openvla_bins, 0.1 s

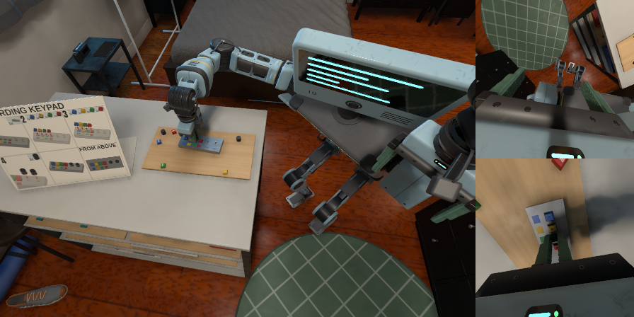R -168 -80 919, 4 54 84, 24 -82 51, 13. L 303 54 417, 4 54 84, -56 -68 47, 110. Base. Camera 766, -4 -54 -84

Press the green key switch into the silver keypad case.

128 130 131 128 128 128 0 128 128 128 128 128 128 255 128 128 128
